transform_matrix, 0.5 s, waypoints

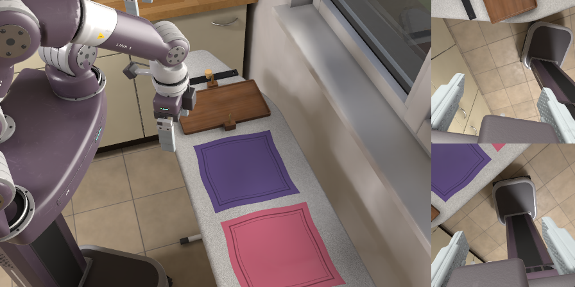R 343 71 1241, 0 0 -100, 0 -100 0, 94. L 143 440 1263, 0 0 -100, 0 -100 0, 94. Base. Camera 567 -535 1975, -14 62 -78, 98 22 0
right matrix: 1.000 0.000 -0.001 0.343 0.000 -1.000 -0.003 0.071 -0.001 0.003 -1.000 1.241; gripper: 0.094
left matrix: 1.000 0.000 -0.001 0.143 0.000 -1.000 -0.003 0.440 -0.001 0.003 -1.000 1.263; gripper: 0.094
base: 0.000 0.000 0.000

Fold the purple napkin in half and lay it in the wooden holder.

right matrix: 1.000 0.004 -0.001 0.342 0.004 -1.000 -0.003 0.072 -0.001 0.003 -1.000 1.239
left matrix: 0.999 0.041 0.018 0.177 0.041 -0.999 0.001 0.427 0.018 -0.001 -1.000 1.241; gripper: 0.086
